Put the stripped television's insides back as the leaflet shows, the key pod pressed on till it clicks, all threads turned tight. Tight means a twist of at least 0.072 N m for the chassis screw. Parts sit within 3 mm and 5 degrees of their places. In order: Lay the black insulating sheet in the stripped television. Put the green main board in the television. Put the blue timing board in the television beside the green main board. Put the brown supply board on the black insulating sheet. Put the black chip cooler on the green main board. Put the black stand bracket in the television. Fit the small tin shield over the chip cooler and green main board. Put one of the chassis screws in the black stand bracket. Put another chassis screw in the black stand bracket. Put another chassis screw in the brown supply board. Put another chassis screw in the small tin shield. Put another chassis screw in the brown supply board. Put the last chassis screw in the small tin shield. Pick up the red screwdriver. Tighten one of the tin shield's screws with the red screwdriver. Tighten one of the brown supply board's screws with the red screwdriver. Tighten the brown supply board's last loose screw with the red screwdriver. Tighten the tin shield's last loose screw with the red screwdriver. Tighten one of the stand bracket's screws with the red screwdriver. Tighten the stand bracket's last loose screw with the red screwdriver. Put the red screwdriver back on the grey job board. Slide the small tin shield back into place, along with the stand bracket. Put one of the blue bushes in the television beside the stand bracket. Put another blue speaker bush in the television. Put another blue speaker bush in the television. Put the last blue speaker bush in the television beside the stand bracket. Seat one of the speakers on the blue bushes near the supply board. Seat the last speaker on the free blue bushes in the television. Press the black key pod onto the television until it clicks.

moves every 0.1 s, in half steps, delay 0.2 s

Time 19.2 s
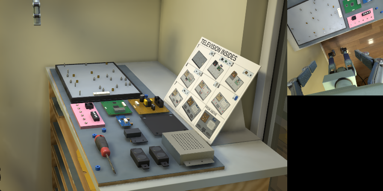C521 R402589667501600500524500403138e319503641

hold
B501499500
B502496501
B504491502
B507487502
B509483502
B511479503
B513475504
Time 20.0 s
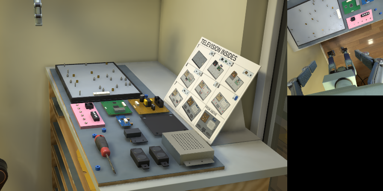C521 R405589664501600500525500403138e323503636

B514473505
B515470506
B517467506
B518466506
B519464506
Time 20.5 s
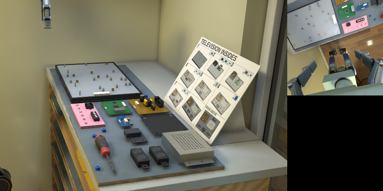C521 R416589653501600500527500404138e335503623

B520463506
B520463506
B519463506
B519463506
B519464506
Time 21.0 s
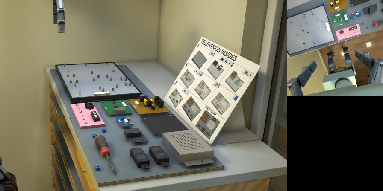C521 R431589639501600500529500404138e351503607

B518465506
B517468506
B515470505
B514473504
B512477504
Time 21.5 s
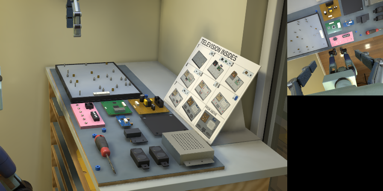C521 R446589625501600500531500405138e366503592

B510481504
B508484503
B507487502
B505491501
hold
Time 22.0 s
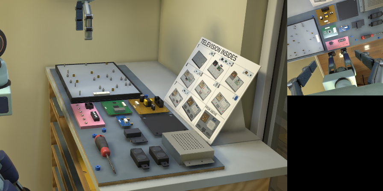C521 R454589617500600500532500405138e374503584

hold
hold
hold
hold
R510508497500498500500
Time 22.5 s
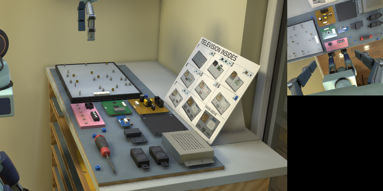C521 R456589617501600500532500405138e375503583

R522518494500494500500
R539536489500484500500
R557550486500470500500
R571560483500458500500
R577566481500452498500
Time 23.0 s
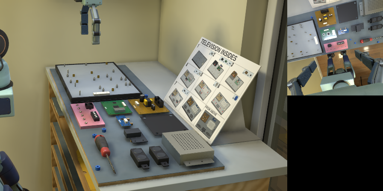C521 R462594615500600500541500409138e382503592

R579568478500450498500
R581568476500448498500
R583570478500446498500
R581570478502448498500
R579566478502450498500
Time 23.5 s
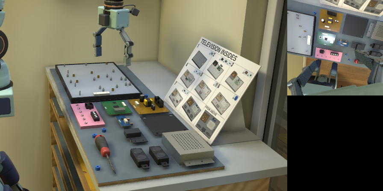C521 R483613609499600500578501438138e406509611

R579566478500448496500
R581570480500446496500
R579570480502448498500
R581570480502448498500
R579568480502450496500
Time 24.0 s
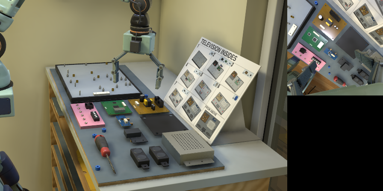C521 R505632604499600500599501483138e431523613

R573572483502450496500
R563572484502454496500e561564484
R543562489500468496500e543550491
R524548496500484498500e526532494
R512528499
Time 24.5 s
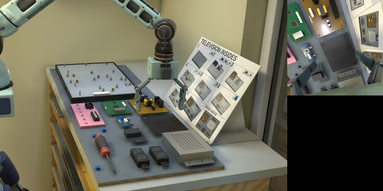C521 R524651598499600500596501528138e449540609

R504514500
hold
R500500500500500498500
hold
R500500500
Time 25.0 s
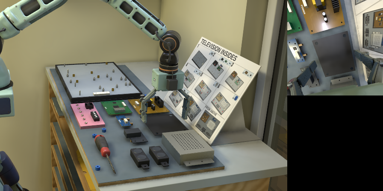C521 R526657598500600500595500532138e451542608

hold
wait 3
R500508500
R500516502
R498518502
R498514500
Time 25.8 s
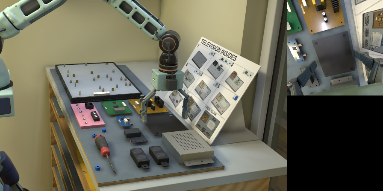C521 R526658598500600500595499532138e451543608

R500508500
hold
hold
R500500500500500500483
hold
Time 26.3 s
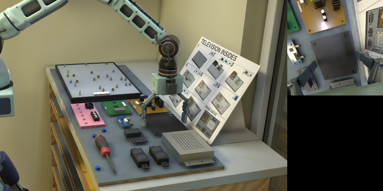C521 R526660598500600500595500532138e452544608

hold
hold
hold
hold
R500500500498500500492
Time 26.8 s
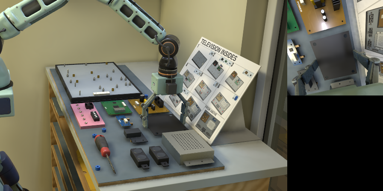C521 R526660598500600500595500532127e452544608

hold
R500500500500500500500
hold
hold
hold
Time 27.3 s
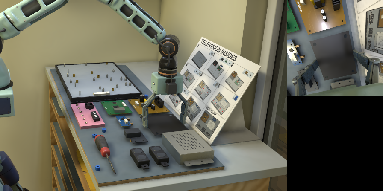C521 R526660598500600500595500532127e452544609

hold
R500490500
R500478500
R500456502
R497440508
R486436529
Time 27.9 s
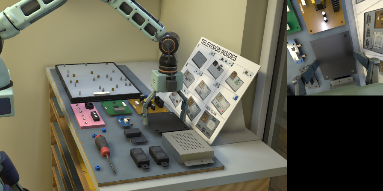C521 R526653599501600500595499532127e450541609

R472446554
R461466579
R456484591e461474547
R453494598e461480551
R451498600
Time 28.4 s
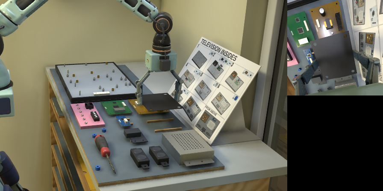C521 R518643615501600500595499532127e440532616

R451500598
R453500600
R453500600
R453500598
R451500598e467498542
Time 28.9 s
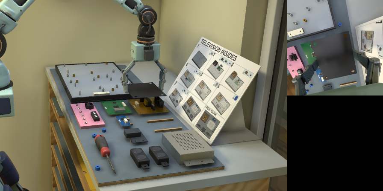C521 R505643642501600500595499532127e431528627

R451500600
R451500602
R451500600
R451502600
R453500600
